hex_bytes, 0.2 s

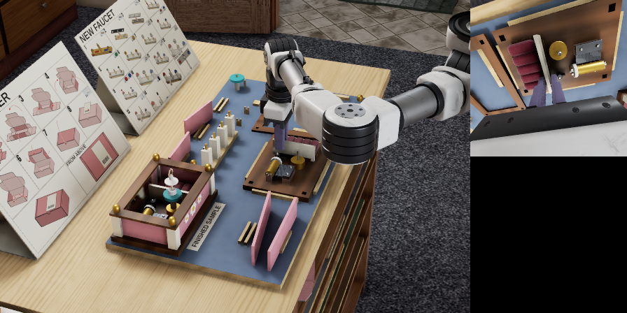R 82 995 1478, 1 100 0, -35 1 -94, 12. Base. Camera 1060, -1 57 82, 100 2 0

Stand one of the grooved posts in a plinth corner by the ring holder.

7DA7F974B800800800B31800800800
